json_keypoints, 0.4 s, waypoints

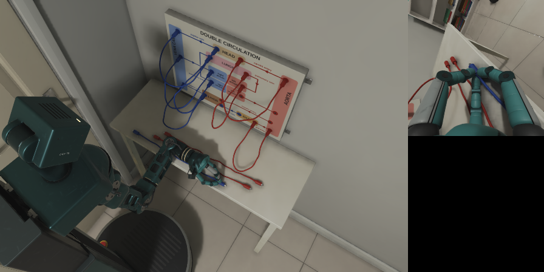R 434 -159 16, 10 -81 -57, -7 57 -82, 6, tips 0 -11 150, 10 6 150, -10 6 150. Base. Camera 30 -455 1262, 37 33 -87, 64 -76 -2
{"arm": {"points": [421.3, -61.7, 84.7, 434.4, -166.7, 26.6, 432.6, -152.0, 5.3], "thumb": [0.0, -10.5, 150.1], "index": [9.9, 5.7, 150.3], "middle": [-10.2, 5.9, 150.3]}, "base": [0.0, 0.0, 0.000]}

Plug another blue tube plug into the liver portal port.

{"arm": {"points": [419.6, -49.8, 107.6, 433.2, -152.2, 45.7, 431.7, -140.6, 29.5], "thumb": [0.0, -9.5, 149.8], "index": [5.8, 3.5, 148.6], "middle": [-6.1, 3.7, 148.6]}, "base": [0.1, 0.0, 0.000]}
